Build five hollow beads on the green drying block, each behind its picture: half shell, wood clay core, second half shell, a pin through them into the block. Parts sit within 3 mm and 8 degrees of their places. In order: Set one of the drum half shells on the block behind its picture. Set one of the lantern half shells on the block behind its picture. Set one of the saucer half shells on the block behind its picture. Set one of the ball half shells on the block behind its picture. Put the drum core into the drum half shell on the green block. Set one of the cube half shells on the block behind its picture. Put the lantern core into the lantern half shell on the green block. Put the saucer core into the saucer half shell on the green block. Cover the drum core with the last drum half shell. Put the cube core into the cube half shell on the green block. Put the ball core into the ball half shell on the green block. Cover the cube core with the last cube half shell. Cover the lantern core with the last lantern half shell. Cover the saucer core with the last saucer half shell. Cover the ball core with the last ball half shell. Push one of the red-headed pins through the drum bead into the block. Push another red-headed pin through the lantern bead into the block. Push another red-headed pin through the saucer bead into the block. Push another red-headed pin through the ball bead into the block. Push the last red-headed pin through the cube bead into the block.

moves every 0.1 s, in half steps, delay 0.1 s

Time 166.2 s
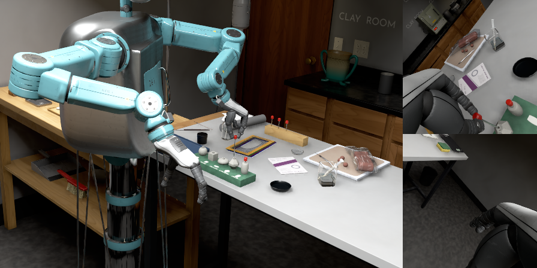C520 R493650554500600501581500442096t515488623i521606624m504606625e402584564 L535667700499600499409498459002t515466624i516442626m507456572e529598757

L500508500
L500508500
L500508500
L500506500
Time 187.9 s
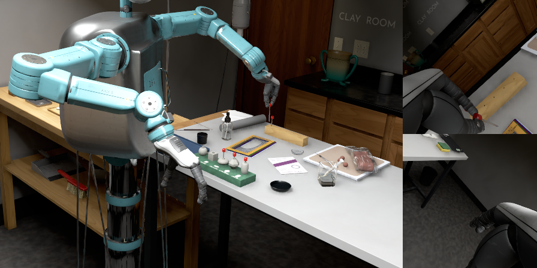C520 R493650554500600501581500442096t515488623i521606624m504606625e402584564 L571662777500600501428501430002t515467625i516443626m506456572e504587808

L439502410e528496474
L440500409e532496470
L439502410
L439502410
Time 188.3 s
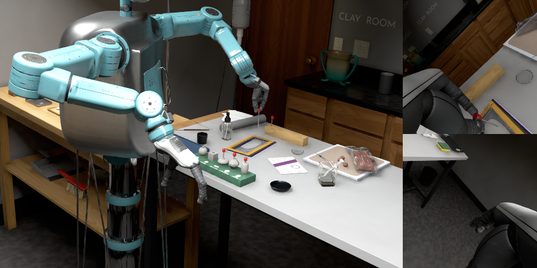C520 R493650554500600501581500442096t515488623i521606624m504606625e402584563 L558662758500600501428501430002t515467625i516443626m506456572e511587802

L439500410
L439500410e546506437
L440504412e547506428
L441506413
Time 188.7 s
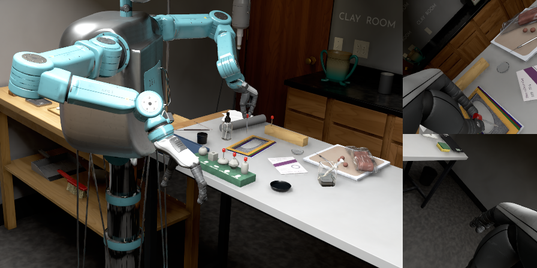C520 R493650554500600501581500442096t515488623i521606624m504606625e402584563 L545662740500600500428501430002t515467625i516443626m506456572e520588789

L446510422
L455516436
L471520457
L485518476
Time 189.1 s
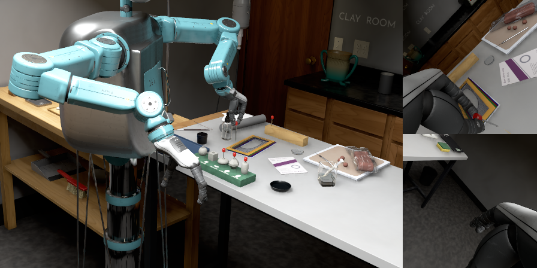C520 R493650554500600501581500442096t515488623i521606624m504606625e402584563 L536665726500600501428501430002t515467625i516443626m506456572e526593775

L495512491
L499504498
hold
hold
B496500498
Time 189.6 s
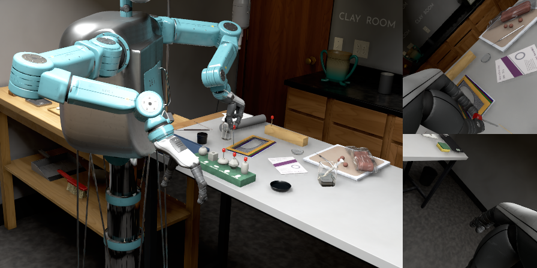C520 R493650554500600501581500442096t515488623i521606624m504606625e402584563 L535667725500600500428500430002t515467625i516443626m506456572e527595774

B485503490
B470506479
B456509470
B448511465
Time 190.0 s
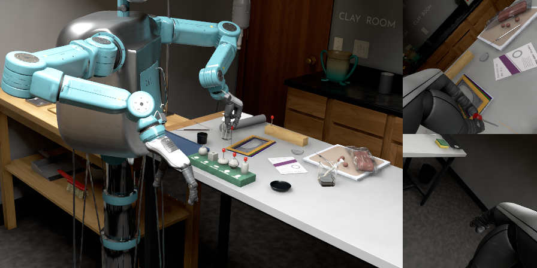C520 R480650555499600501579501438096t515488623i521606624m504606625e384584570 L529667724499600501425500433002t515467625i516443626m506456572e520595773

B446512464
B450511466
B460509472
B474506482
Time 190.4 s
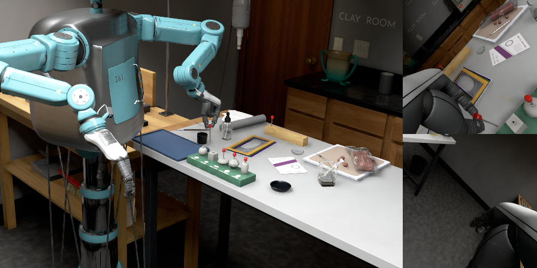C520 R443650561500600500572500431096t515488623i521606624m504606625e352584585 L509666724500600500419500442002t515467625i516443626m506456572e508595774

B490503492
hold
hold
hold
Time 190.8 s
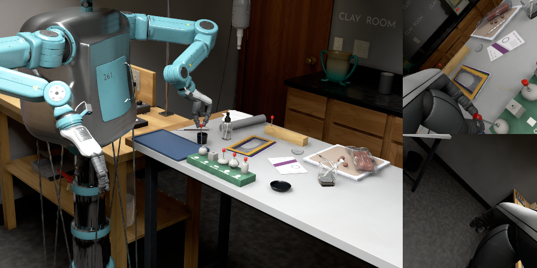C520 R437650563500600501570500429096t515488623i521606624m504606625e348584588 L506667724500600500417500444002t515467625i516443626m506456572e507595774

hold
hold
hold
hold
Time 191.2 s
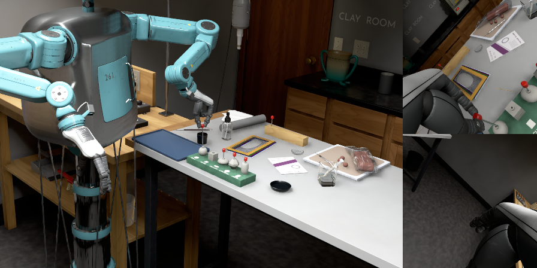C520 R436650563500600501570500429096t515488623i521606624m504606625e348584588 L506666724500600500418500443002t515467625i516443626m506456572e507595774

hold
hold
hold
L503508497
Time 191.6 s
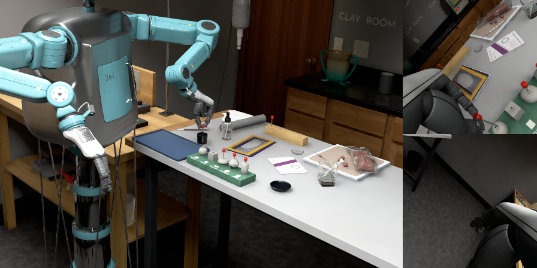C520 R436650563500600501570500429096t515488623i521606624m504606625e348584588 L506666724500600500418500443002t515467625i516443626m506456572e506595774

L503514495
L502512496
hold
L500500500
